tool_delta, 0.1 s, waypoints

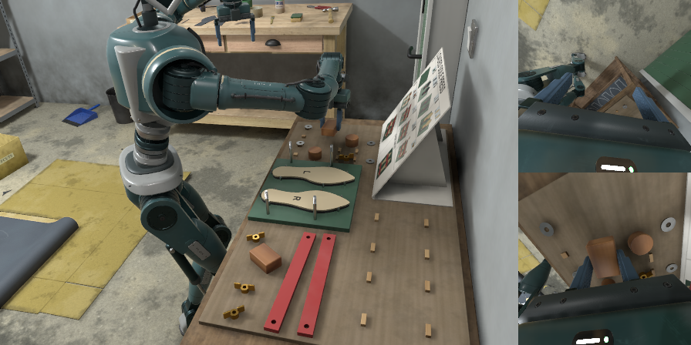R 180 658 1318, -1 100 0, 91 1 -41, 43. L -117 444 1622, -1 100 0, 97 1 22, 110. Base. Camera 730, -4 53 85, 100 8 0

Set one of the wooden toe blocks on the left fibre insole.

R476506476500500500490 L499499500499499500500 B500500500
